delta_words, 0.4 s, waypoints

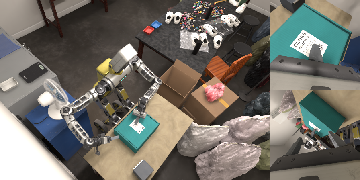R -42 1354 467, 74 53 42, -64 74 21, 90. L 142 1441 623, -24 74 -63, -93 0 36, 0. Base. Camera 1576, 8 83 55, 100 -9 0

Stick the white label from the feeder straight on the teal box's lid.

R right 1 L left 16 down 10 away 14 ccw 1 B500500500
